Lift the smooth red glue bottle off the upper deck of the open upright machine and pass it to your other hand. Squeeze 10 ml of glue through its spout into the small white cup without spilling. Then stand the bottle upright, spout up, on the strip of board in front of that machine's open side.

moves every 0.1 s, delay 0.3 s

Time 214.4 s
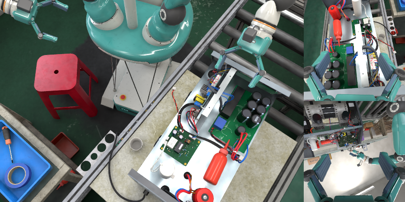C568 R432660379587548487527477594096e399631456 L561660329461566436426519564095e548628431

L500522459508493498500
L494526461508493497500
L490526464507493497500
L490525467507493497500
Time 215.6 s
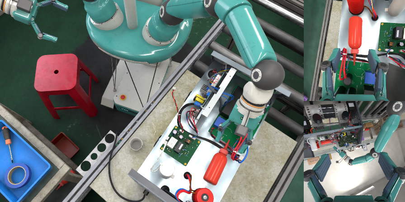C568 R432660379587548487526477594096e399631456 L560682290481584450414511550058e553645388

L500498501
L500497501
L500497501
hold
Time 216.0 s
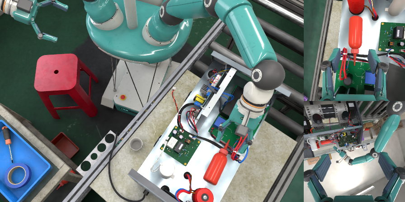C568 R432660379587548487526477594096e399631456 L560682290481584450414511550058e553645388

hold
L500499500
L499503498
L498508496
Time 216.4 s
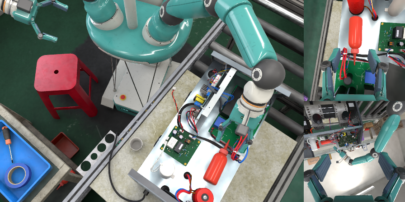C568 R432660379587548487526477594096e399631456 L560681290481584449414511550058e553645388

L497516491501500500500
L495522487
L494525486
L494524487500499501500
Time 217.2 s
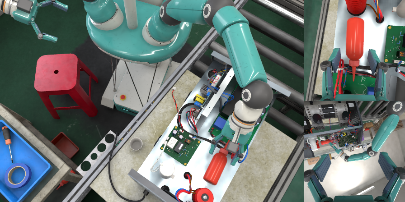C568 R432660379587548487527477594096e399631456 L556697282480585450414509550058e553650381

L498508495
L499504497
L500501499
hold
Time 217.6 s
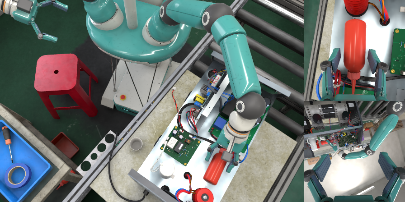C568 R432660379587548487527477594096e399631456 L555703278481585451414509550058e552653378

hold
L500498501500500500483
hold
hold
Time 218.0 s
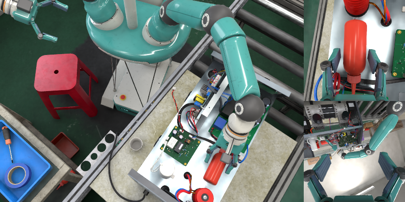C568 R432660379587548487526477594096e399631456 L555703278481585451414510550058e552654377

hold
hold
hold
L500499500500500500496
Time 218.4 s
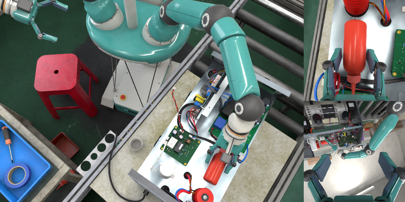C568 R432660379587548487526477594096e399631456 L555703278481585451414510550048e552654377

hold
hold
hold
hold
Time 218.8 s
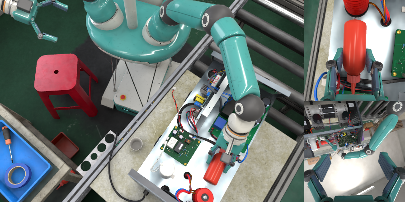C568 R432660379587548487526477594096e399631456 L555703278481585451414510550043e552654377

hold
L500500500
hold
hold
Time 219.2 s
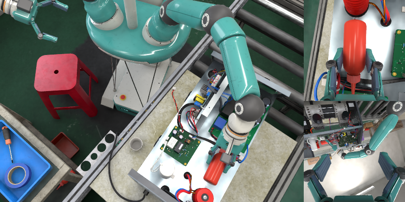C568 R432660379587548487526477594096e399631456 L555703278481585451414510550043e552654377

R502500498498500501500 L500496500
R505503495495501502500 L500491500
R509506491491501503500 L500480499
R512508487487501504500 L499472500
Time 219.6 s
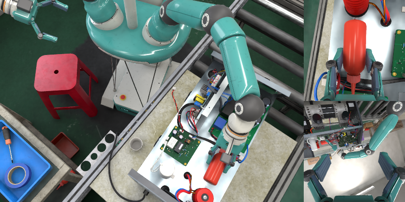C568 R432660379587548487527477594096e399631456 L555703278481585451414510550043e552654377

R515510483485502505500 L496468503500501499500
R516512481484502505500 L492466507500502499500
R516512481483502505500 L486464514500503499500
R516511481483502505500 L481464521501504498500
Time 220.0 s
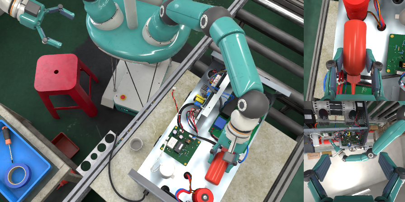C568 R437664373583550476529497596096e401631457 L554693278481585451414510551043e550654376

R516511481483502506500 L477464526502505498500
R516512481483503506500 L476465528502505498500
R516512481483503505500 L475468527502504498500
R516511481482502505500 L474473526502504498500
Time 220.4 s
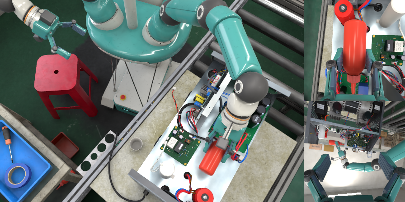C568 R444669365579549464530520593096e402630457 L547679284481586453417512555043e548649379

R516511480482502505500 L470488524502504498500
R516511480483502505500 L466504521501504499500
R516512481483503505500 L463515518501504499500
R517512481483503505500 L462521517501503499500
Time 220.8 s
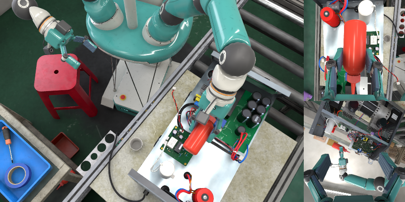C568 R451675356574544449530546583096e403630456 L536667296481588456421513560043e544641388

R517512481483502505500 L461524517501503499500
R516511481483502506473 L461524518502503499500
R516511481483502506500 L461523518502503499500
R516511481483502505500 L461523517501503499500
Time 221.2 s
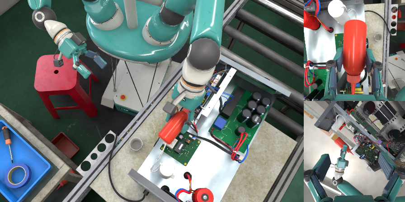C568 R458681347569534436528568567096e405630450 L519675304481589459425514564043e543635397

R516510481482502505500 L462523517501503499500
R515511480482502506500 L465521516501503499500
R515511480483503506500 L474515512501503499500
R516510481483503505500 L484509507
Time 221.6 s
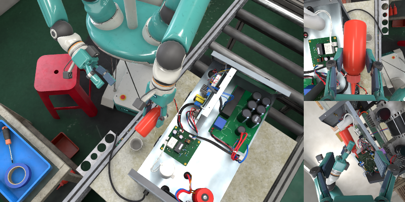C568 R466686339565522427523585547075e409633439 L501687311481590461428514568043e540633400

R515510483484502505500 L493503504
R513508485485502505500
R510505490489501503500
R506503495493501502500
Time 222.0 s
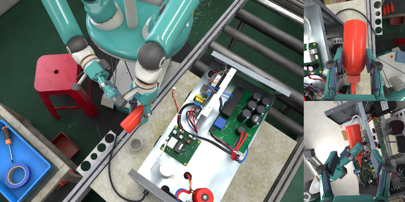C568 R473692329561506421516597520069e415639423 L491693316481591463430514570043e537633400

R503501498
R501499500
hold
hold
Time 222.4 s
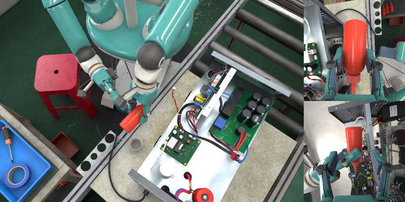C568 R476694326559499419513599508069e418643417 L491693316481591463430514570043e537633400

hold
hold
R500498501
R500497501
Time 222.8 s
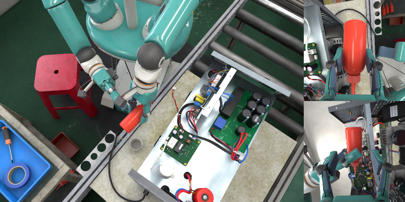C568 R476694326559499419513599508069e418643417 L491693316481591463430514570043e537633400

hold
hold
hold
R503499497
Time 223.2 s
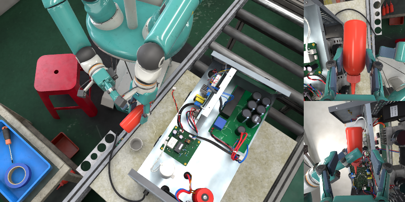C568 R476694326559499419513599508069e418643417 L491693316481591463430514570043e537633400

R506499493
R509499488
R512499483
R514499481
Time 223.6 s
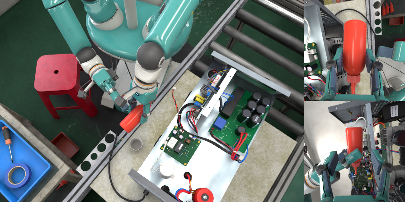C568 R477694324559499419513599508069e419643417 L491693316481591463430514570043e537633400

R514499482
R512499485
R510498488
R507498491
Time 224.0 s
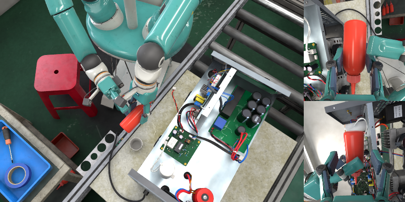C568 R483694317559499420513599508069e423646412 L491693316481591463430514570043e537633400

R504498495
hold
hold
R500499501500500500472
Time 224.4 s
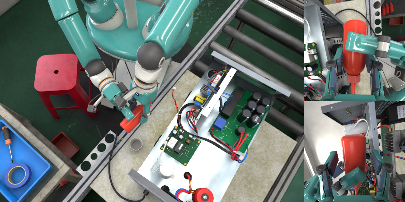C568 R487694311559499420513599508069e426649409 L491693316481591463430514570043e537633400

hold
hold
hold
hold
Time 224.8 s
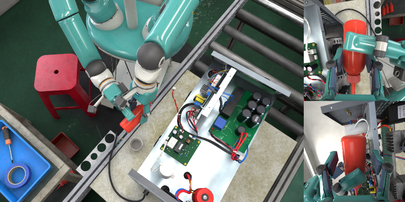C568 R487694311559499420513599508069e427650408 L491693316481591463430514570043e537633400

hold
hold
hold
hold
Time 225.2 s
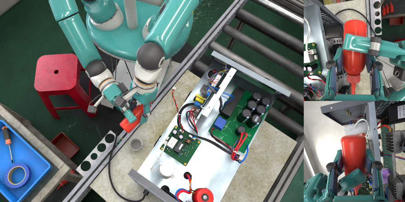C568 R487694311559499420513599508042e427650408 L491693316481591463430514570043e537633400

hold
R500498500500500500497
hold
hold
